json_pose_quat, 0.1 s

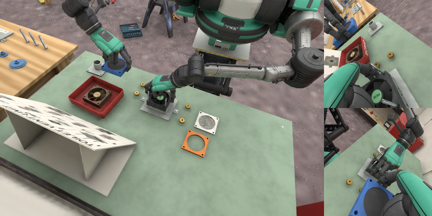R 405 -386 970, 1 0 -100, 9 100 0, 79, tips 15 1 125, 24 94 126, 7 94 125, -10 43 56, -22 42 51. L 421 -195 875, 0 -1 -100, 8 100 -1, 83, tips 15 1 125, 24 -97 126, 6 -96 125, -10 -43 56, -22 -41 51. Camera 878 -85 1421, -59 -13 -80, -30 95 7
{"right": {"position": [0.405, -0.386, 0.970], "rotation": [0.004, 0.047, 0.999, 0.002], "gripper": 0.079, "thumb": [0.015, 0.001, 0.125], "index": [0.024, 0.094, 0.126], "middle": [0.007, 0.094, 0.125], "ring": [-0.010, 0.043, 0.056], "little": [-0.022, 0.042, 0.051]}, "left": {"position": [0.421, -0.195, 0.875], "rotation": [0.001, -0.040, -0.999, 0.006], "gripper": 0.083, "thumb": [0.015, 0.001, 0.125], "index": [0.024, -0.097, 0.126], "middle": [0.006, -0.096, 0.125], "ring": [-0.010, -0.043, 0.056], "little": [-0.022, -0.041, 0.051]}}

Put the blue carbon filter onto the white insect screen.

{"right": {"gripper": 0.064, "thumb": [0.016, 0.023, 0.125], "index": [0.023, 0.081, 0.126], "middle": [0.007, 0.084, 0.124], "ring": [-0.010, 0.044, 0.055]}, "left": {"position": [0.421, -0.194, 0.880], "rotation": [0.001, -0.040, -0.999, 0.007], "gripper": 0.086, "thumb": [0.015, 0.003, 0.125], "index": [0.024, -0.100, 0.126], "middle": [0.006, -0.099, 0.125]}}
